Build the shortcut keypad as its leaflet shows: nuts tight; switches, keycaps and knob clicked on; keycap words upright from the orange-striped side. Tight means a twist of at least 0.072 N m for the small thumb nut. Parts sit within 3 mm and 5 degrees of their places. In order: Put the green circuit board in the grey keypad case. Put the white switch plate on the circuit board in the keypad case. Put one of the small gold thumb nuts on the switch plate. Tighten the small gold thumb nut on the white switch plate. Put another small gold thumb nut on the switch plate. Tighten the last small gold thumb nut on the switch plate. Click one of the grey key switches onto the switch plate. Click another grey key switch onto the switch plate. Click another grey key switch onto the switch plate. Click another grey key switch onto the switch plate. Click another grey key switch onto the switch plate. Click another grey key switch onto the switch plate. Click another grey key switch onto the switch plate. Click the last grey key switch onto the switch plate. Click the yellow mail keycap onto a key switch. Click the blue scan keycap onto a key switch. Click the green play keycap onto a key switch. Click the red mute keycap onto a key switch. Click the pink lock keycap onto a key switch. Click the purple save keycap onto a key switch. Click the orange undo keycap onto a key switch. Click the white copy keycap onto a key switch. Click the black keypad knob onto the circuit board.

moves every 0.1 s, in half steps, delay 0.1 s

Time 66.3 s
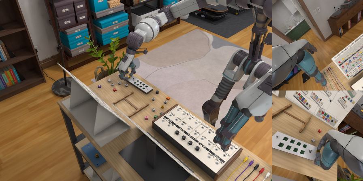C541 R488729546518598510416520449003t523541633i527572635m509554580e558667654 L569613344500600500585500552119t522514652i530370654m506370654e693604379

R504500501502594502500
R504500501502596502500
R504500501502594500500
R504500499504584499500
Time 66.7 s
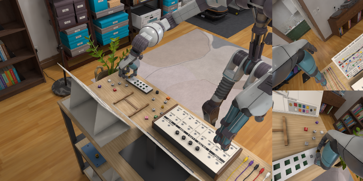C541 R489729546519598496403520512003t523541633i527572635m509555579e562677647 L569613344500600500585500552119t522514652i530370654m506370654e693604379

R502500498504568499500e501540439
R502500498504542501500
hold
R500500500502504500500
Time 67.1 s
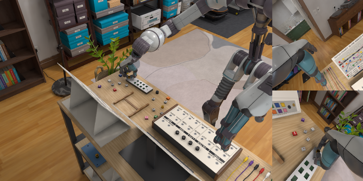C541 R490729546516598490416519550003t523541633i527572635m509555579e563686635 L569613344500600500585500552119t522514652i530370654m506370654e693604379

hold
R500500500502500500500t502505498i500496498
R500500498502498500500t501502499i500498499
R500500498502496500500t500499500i501500500
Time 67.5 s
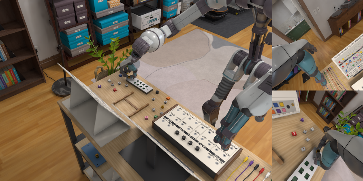C541 R490729546517598491416519550003t524541633i527573635m509555579e563686635 L569613344500600500585500552119t522514652i530370654m506370654e693604379

R498500498500480500500i501501500
R498502498500460500500t500499500i500501500
R496502501500432500500t500499500
R496500499500408500500t500498500i499502500
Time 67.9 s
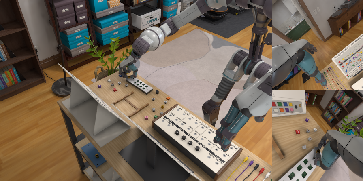C541 R489729546518598495408519533005t523539633i527574635m509555579e563684638 L569613344500600500585500552119t522514652i530370654m506370654e693604379

R496500499498394500500e485430574
R498500498496392499500
R498500498496396499500
R497498496496402499500t500501500
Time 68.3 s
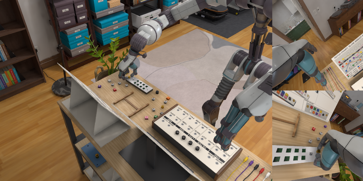C541 R489729546517598511413520455008t523537633i527575635m509555579e558669652 L569613344500600500585500552119t522514652i530370654m506370654e693604379

R497498496496414499500t500502500
R498500498498424498500
R500500498498432498500i500501500m500499505
R500498498498436498500m500499506
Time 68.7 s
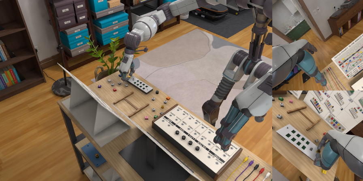C541 R488729546509598518450520416006t523539633i527576635m509555580e555663654 L569613344500600500585500552119t522514652i530370654m506370654e693604379

R500500498498436498500
R499500496498434498500i500501500m500500504
R501500496500428498500t501500500m500500505
R501500496500420500500m500500505
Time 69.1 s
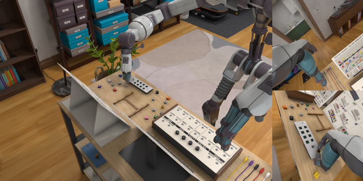C541 R488729546501598520494520402006t523539633i527577635m509554587e551661650 L569613344500600500585500552119t522514652i530370654m506370654e693604379

R501500496500422500500
R501500496500432498500
R500500498502456498500
R500500498502480498500
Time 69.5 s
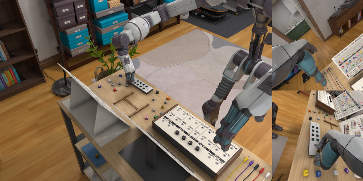C541 R487729545492598517538519410007t524539633i527577635m509554590e547662643 L569613344500600500585500552119t522514652i530370654m506370654e693604379

R502500500
hold
Ri500499500m500500503
Ri500496500
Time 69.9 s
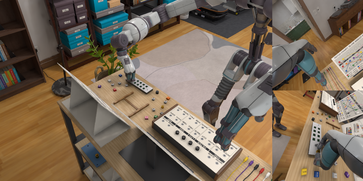C541 R488729545492598518540519411007t524539633i527577635m509554590e546662643 L569613344500600500585500552119t522514652i530370654m506370654e693604379

R500500500500502500500i500495500
R500500500500506500500i500495500
R500500500500510500500i500498500
R500500500500526500500t500503499i500499499
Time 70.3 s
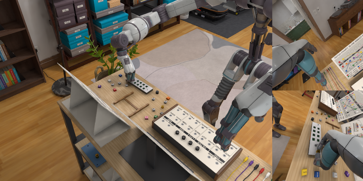C541 R488729545493598518537519409005t524538633i527573636m509554593e547662643 L569613344500600500585500552119t522514652i530370654m506370654e693604379

R498500502500544500500t501506498i501497498m500500497
R499500504500564500500t501507497i501495497m500499496
R498500502500576500500
R498500502500578500500t501506498i501494498m500500496
